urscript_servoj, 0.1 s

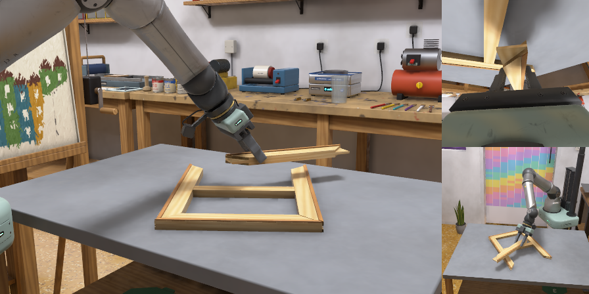R joints -10 52 50 92 -88 40 77, 574 445 82, 53 27 -80, -45 89 0, 40. Torso joints 501. Camera 630 -633 340, -12 97 -22, 99 12 -2
servoj([-0.1786, 0.9031, 0.8737, 1.6055, -1.5363, 0.7033, 1.3403])
rq_move(163)
set_torso([0.501])

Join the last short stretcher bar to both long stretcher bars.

servoj([-0.3392, 0.9419, 0.8454, 1.5265, -1.5574, 0.8325, 1.5196])
rq_move(186)
